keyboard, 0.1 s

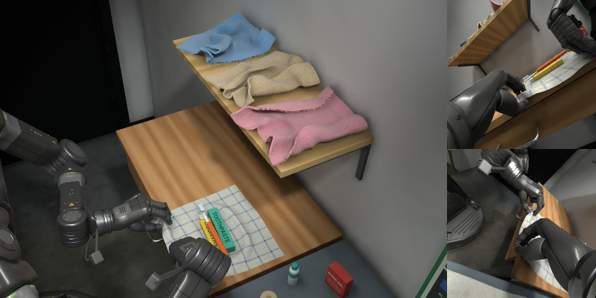R -97 969 631, -2 100 5, -42 -6 91, 0, tips 17 40 125, 24 52 125, 8 49 127, -10 43 56, -22 42 51. L -157 983 792, 65 71 27, -65 71 -27, 9, tips 16 -33 123, 23 -58 125, 6 -57 124, -10 -40 62, -21 -39 56. Base. Camera 1771, 0 68 73, 100 1 0

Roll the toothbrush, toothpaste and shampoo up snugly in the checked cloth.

L> a1 r1 s1 x4 thumb 0 -2 0 index 0 1 0 middle 0 2 0 ring 0 -1 -1
